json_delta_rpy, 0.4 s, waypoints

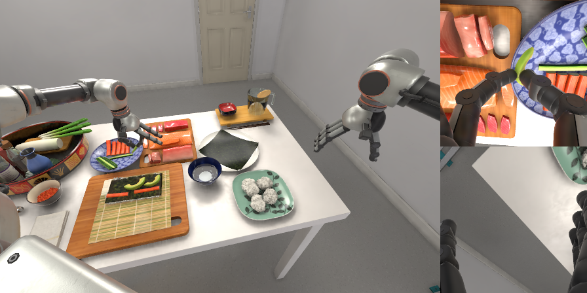R 654 -148 224, 0 0 -100, 0 100 0, 126, tips 0 -75 145, 23 74 147, 0 74 147, -23 74 147. L 553 572 85, 4 -5 -100, -52 85 -6, 2, tips 0 16 145, 23 -99 133, 0 -4 147, -23 -96 135. Camera 127 31 623, 68 28 -68, 38 -93 0

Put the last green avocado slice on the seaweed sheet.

{"right": {"position": {"x": -0.1, "y": 0.3, "z": 0.3}}, "left": {"position": {"x": -37.1, "y": -8.5, "z": 8.6}, "rotation": {"roll": 0.9, "pitch": 0.3, "yaw": -16.1}, "grip": 0.00, "thumb": {"thumb_x": 0.0, "thumb_y": -1.8, "thumb_z": -0.4}, "index": {"index_x": 0.0, "index_y": 0.2, "index_z": 0.3}, "middle": {"middle_x": 0.0, "middle_y": 2.5, "middle_z": -1.1}, "ring": {"ring_x": 0.0, "ring_y": -1.8, "ring_z": -1.7}}}
